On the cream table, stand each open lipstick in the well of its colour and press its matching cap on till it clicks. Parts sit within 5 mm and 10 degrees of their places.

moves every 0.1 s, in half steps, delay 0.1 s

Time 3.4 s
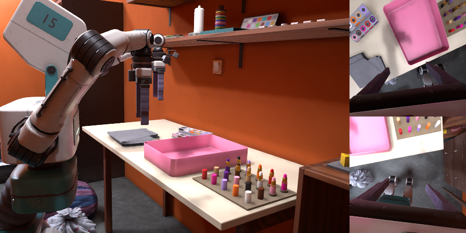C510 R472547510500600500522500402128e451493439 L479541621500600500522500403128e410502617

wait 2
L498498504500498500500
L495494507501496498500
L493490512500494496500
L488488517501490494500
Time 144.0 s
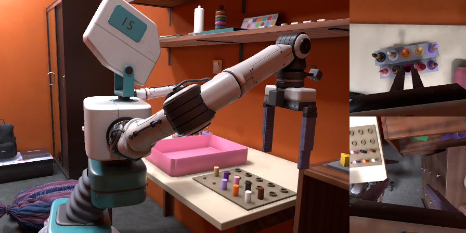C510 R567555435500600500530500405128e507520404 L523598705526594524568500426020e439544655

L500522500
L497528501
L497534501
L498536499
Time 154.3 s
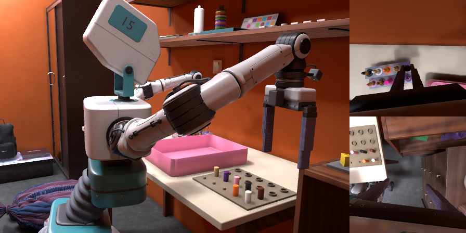C510 R567555435500600500530500405128e506520404 L549578694531591528567500425020e461535648

hold
hold
L501500498
L501502498
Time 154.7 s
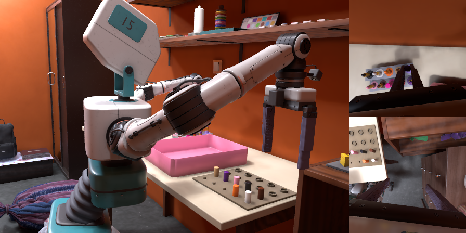C510 R567555435500600500530500405128e507520404 L549581697531591529568501426020e461536648

L501510498
L501520498
L500530500
L500534500
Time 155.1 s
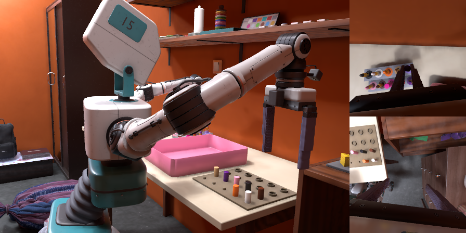C510 R567555435500600500530500405128e507520404 L549583697531591529568501426020e461537648

L501538498
L500534500
L500524500
L498520499
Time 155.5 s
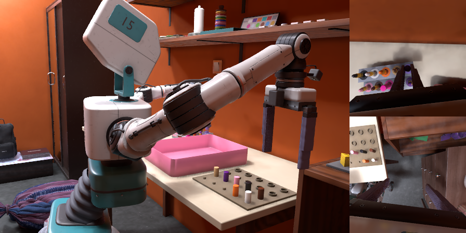C510 R567555435500600500530500405128e507520404 L550590697531590529568500426020e460540650

L499526502
L500530500
L500534500
L499538502
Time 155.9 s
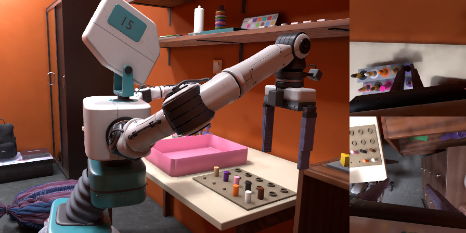C510 R566555434500600500530500405128e507520404 L550590697532590530568500427020e459541650

L499542502
L499544502
hold
hold
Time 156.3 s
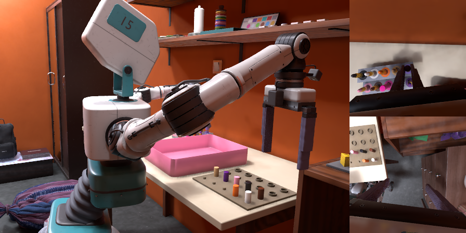C510 R566555434500600500530500405128e507520404 L550590697533589531568500427020e458541650

L501504503
L499502502495500504516
L500502500
hold
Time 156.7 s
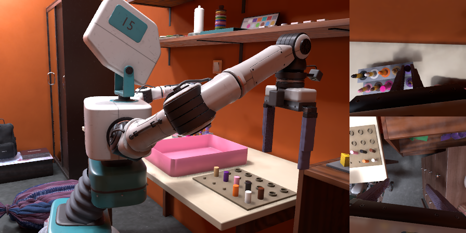C510 R567555435500600500530500405128e507521404 L550590697531590529568500427020e459541650

hold
hold
hold
L500494500500502500500
L501474498500504500500
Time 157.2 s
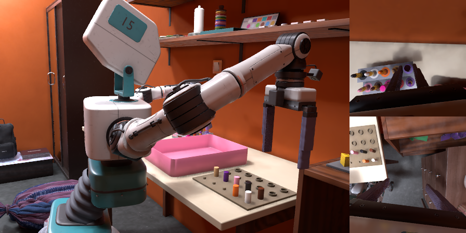C510 R567554435500600500530500405128e507520404 L549591697531591529568500427036e459541650

L500452491500506500500
L500436466500510500500
L502434437501512498500
L503448415501512498500e475478504
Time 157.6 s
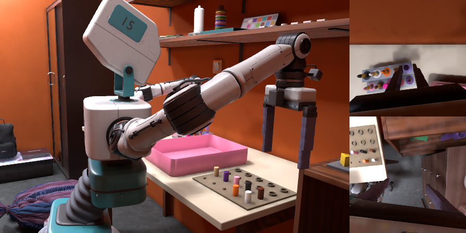C510 R567555435500600500530500405128e507520404 L550582694533591527564500423036e459538649

L504468402500514500500e477484504
L503484394498514499500e479492505
L502494392498512499500
L503500390498514499500
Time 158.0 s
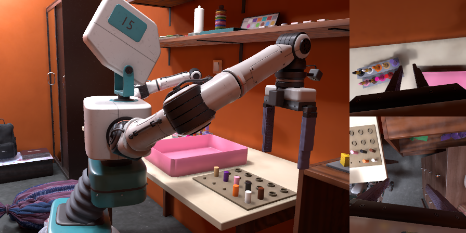C510 R567555435500600500530500405128e507520404 L550573673536590525556500417036e454534650

L505504391498514499500
L503508390500514500500
L503510390500514500500e510492494
L505512391498514499500e515492493
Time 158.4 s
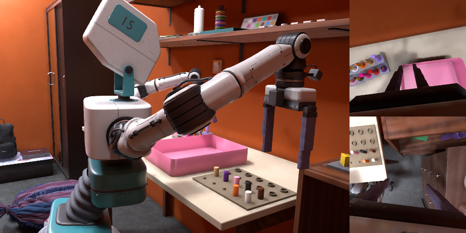C510 R567555435500600500530500405128e507520404 L551573649540589521548500412036e454534650

L504512393498514499500e521492491
L504514393498514499500e527490488
L504512393498514499500e531488485
L504512393498514499500e538488480
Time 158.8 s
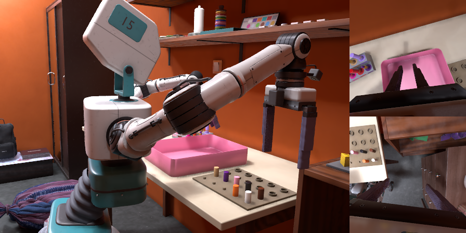C510 R567554435500600500530500405128e507520404 L552576625542589517538500408036e458532648

L503512390500514500500e542488477
L502514392501514498500e545488472
L504512393499514497500e547488469
L504512393498514499500e551490464
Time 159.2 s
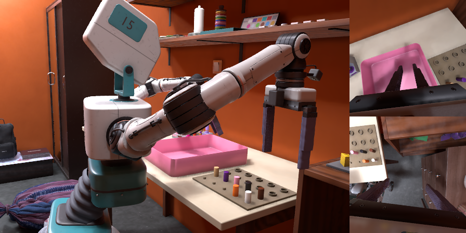C510 R567555435500600500530500405128e507520404 L552579601545588513529500404036e467529643

L504512393498514499500e555490457
L504514393500514500500e553488454
L502514392501514498500e554488447
L502512392499514497500e553492445
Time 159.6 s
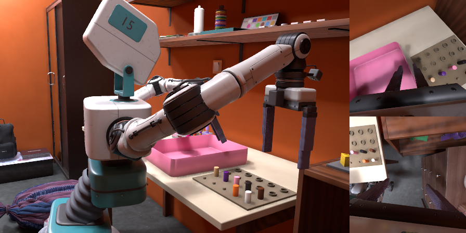C510 R567555435500600500530500405128e507520404 L553582578546588508519500402036e479526634

L504512393498514499500e551494439
L504514393498514499500e550494434
L504516393499514497500e547496430
L504516393499514497500e545500426
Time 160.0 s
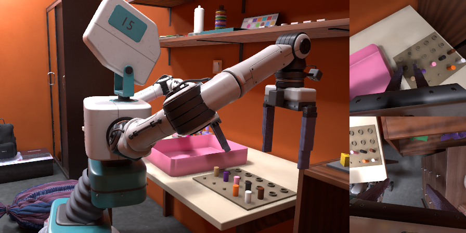C510 R567555435500600500530500405128e507520404 L554585554548588504509500400036e491525620

L503518394500514500500e540504424
L504520393500514500500e536506422
L503522394499514497500
L502528396499514497500
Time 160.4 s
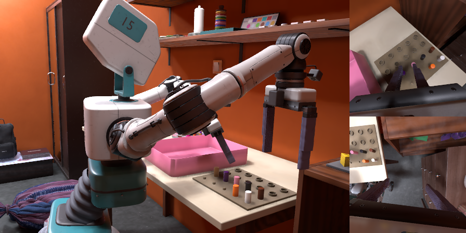C510 R567555435500600500530500405128e507520404 L554589530548588499498500400036e500525603

L504534402499514497500
L504534422499510497500
L501532448499508497500
L500520475
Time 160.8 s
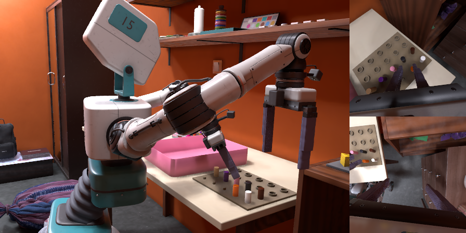C510 R567555435500600500530500405128e507520404 L555596509549587495489500401036e505529586

hold
L500500500
hold
L500504500
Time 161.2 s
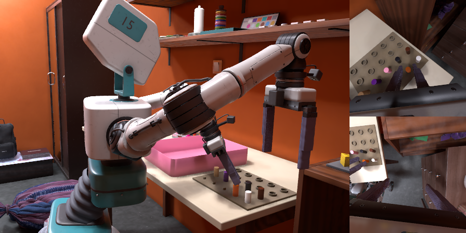C510 R567555435500600500530500405128e507520404 L555598506550586494487500401036e506531584

L500518500e500502500
L500534500e503510499
L500542500e505516496
L500540500
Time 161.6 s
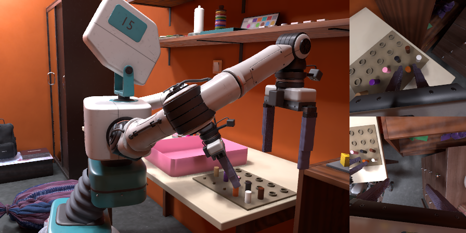C510 R567555435500600500530500405128e506520404 L555602506550586494487500401036e506532583

L499524502
hold
hold
L502500501500500500465
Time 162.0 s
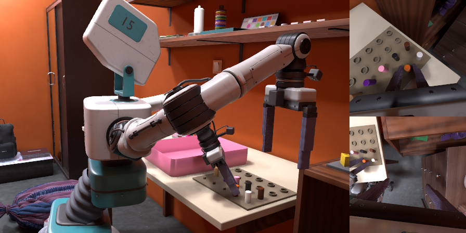C510 R567555435500600500530500405128e507520404 L555608506550586494487500401036e507535583

hold
hold
hold
hold
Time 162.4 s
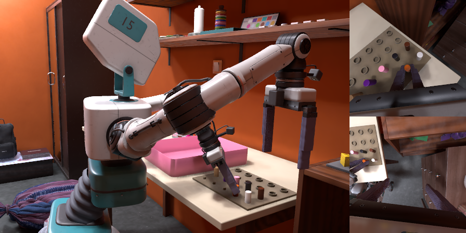C510 R567555435500600500530500405128e507520404 L555608506550586494487500401020e507535583

hold
L500496500
L499476502500498500500
L500454509500494500500
L497444539499492502500
L493444571500490500500
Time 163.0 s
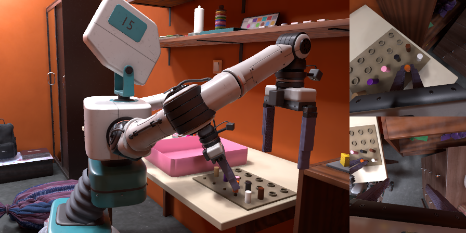C510 R567555435500600500530500405128e507520404 L555602507550586495489500401020e506532584

L489454590500488500500e476466573
L490464597502488501500
L490474602501488503500
L489478603501486503500
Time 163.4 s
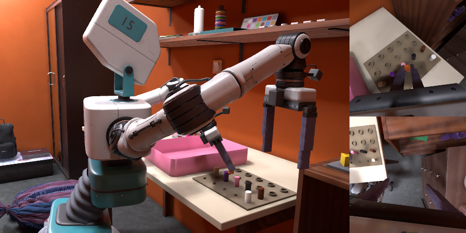C510 R567555435500600500530500405128e507520404 L553592525551586498497500400020e501526599

L489482603502486501500
L489484603502488501500e454492575
L489484603502488501500e450494575
L489486603500488500500e447502571
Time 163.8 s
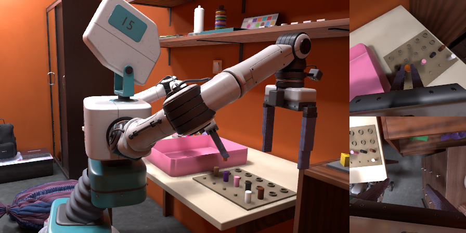C510 R567555435500600500530500405128e507520404 L551588548550587503507500400020e493525617

L491488604500488500500e443504567
L490488606502486501500
L488488605502486501500
L489488603502488501500
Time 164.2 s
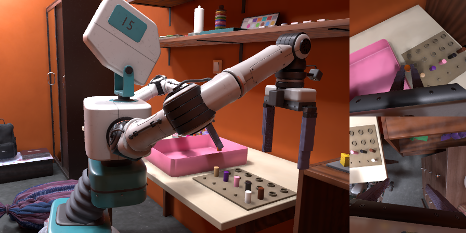C510 R567555435500600500530500405128e507521404 L548585571550587508516500401020e480526633

L489488603500488500500
L491488604500488500500e435514544
L491488604502488501500e436510538
L489488603502488501500e439514533
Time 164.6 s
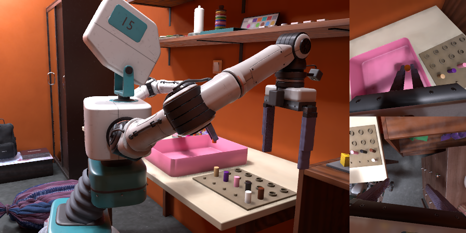C510 R567555435500600500530500405128e507520404 L546582594549587512525499403020e466530644

L488488605502486501500e442516527
L490488606500486500500e444518524
L491488604501488498500e448518520
L489488603503488499500
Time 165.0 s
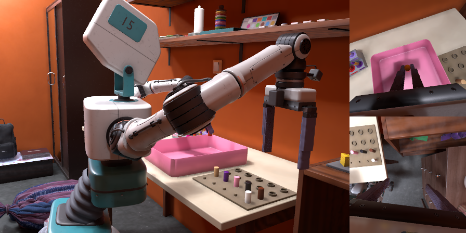C510 R567555435500600500530500405128e507520404 L544579617547587516534499406020e452533651

L489488603502488501500
L489488603500488500500
L488488605500488500500
L488488605502486501500
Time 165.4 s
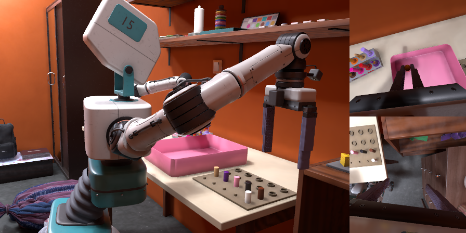C510 R567555435500600500530500405128e506520404 L541577640545587520542499409020e443537654

L491488604502486501500e483502502
L491490604501488498500e486500501
L489490603501488498500e490502501
L488492605503488499500e497500501
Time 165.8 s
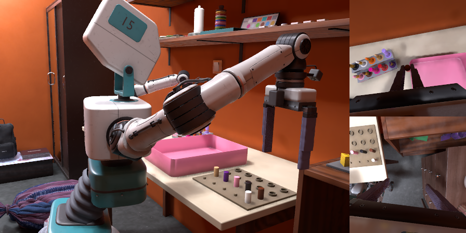C510 R567555435500600500530500405128e507520404 L539574663543587524550500413020e439539654

L489496603503488499500
L489498603501488498500
L490500606500486500500
L491504604502486501500
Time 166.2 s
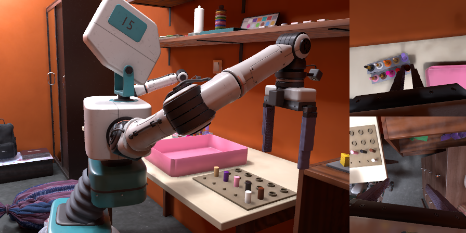C510 R567555435500600500530500405128e507520404 L536573686541587528557499418020e439539654

L490514602503488499500
L491524595503488499500
L494532574503490499500
L497534546503492499500
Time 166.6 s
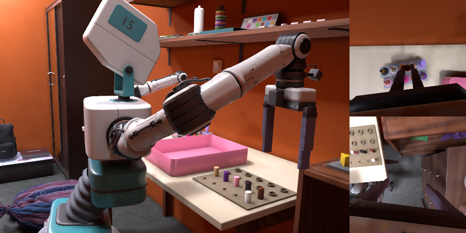C510 R566555435500600500530500405128e506520404 L534576709538587532565499424020e445539654

L499522522
hold
hold
hold
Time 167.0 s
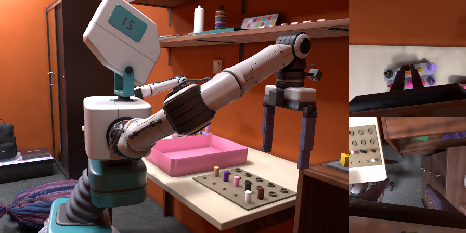C510 R567555435500600500530500405128e507520404 L534581715537586534568500426020e447541654

L498502499
L496510498
L496520498
L498530499
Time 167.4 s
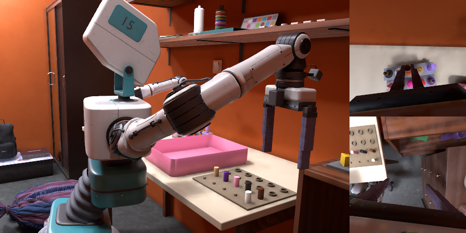C510 R567555435500600500530500405128e506520404 L533582715537586534568500426020e446541654

L501534498
L501534498
L500530500
L499522502
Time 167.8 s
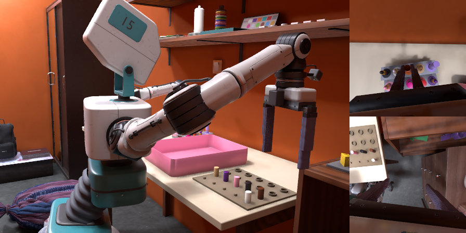C510 R567555435500600500530500405128e507520404 L533589715537586534568500426020e444544654

L498516499
L500522500
L500528500
L500530500
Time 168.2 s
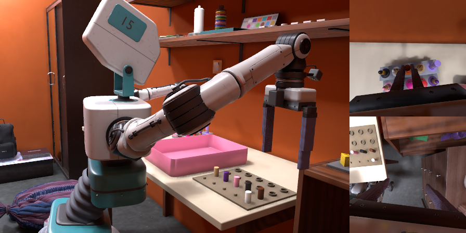C510 R566555434500600500530500405128e507520404 L533590715538585535568500426020e443545655

L500534500
L499538502
hold
hold
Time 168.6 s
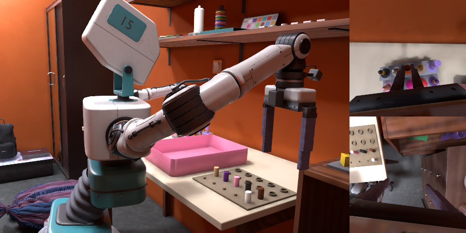C510 R566555434500600500530500405128e507520404 L533590715539585536568500426020e443545655

L500520500
L500504500495500504515
L500502500495500504500
hold
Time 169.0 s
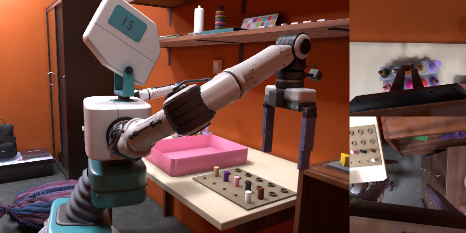C510 R567555435500600500530500405128e506521404 L533590715538586535568500426020e443545655

hold
hold
L500498500
L500494500
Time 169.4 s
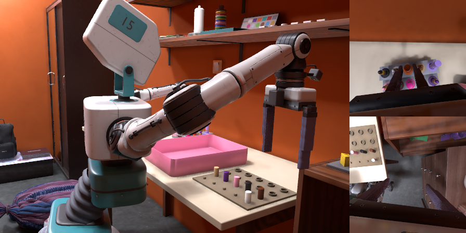C510 R567555435500600500530500405128e507520404 L533591715537587534568500426035e444545655

L500474500500504500500
L501452494500508500500
L504434468500512500500
L509432439500514500500
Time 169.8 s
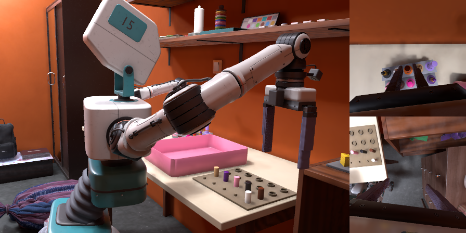C510 R567554435500600500530500405128e507520404 L533584713538587532565500424035e445543654

L511446417500516500500
L512464404500516500500
L514478396500516500500e478492502
L516488392499516502500
